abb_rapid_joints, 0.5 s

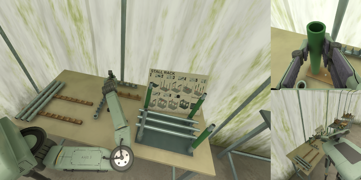R joints 57 94 -78 120 -104 36 26, 786 188 156, 60 68 -41, 75 -66 0, 25. Torso joints 569. Base. Camera 312 -408 781, 57 44 -70, 67 -74 9
MoveAbsJ [57.2,94.1,-78.1,119.7,-104.4,35.7,26.2], vmax, fine, tool0;
g_MoveTo 24.8;
Set_torso [569.4];
Set_base [0.0,0.0,0.0];

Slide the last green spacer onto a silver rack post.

MoveAbsJ [61.2,98.8,-66.3,114.2,-80.5,45.3,8.6], vmax, fine, tool0;
g_MoveTo 0.0;
